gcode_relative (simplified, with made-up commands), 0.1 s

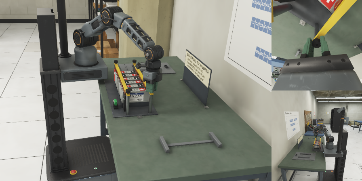R 314 -519 143, 0 1 -100, 79 62 0, 23. Base. Camera -170 -1730 739, 28 86 -42, 95 -30 4

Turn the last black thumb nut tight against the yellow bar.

G91 G1 X0.0 Y0.0 Z0.0 A0.0 B0.0 C0.2 S38.4
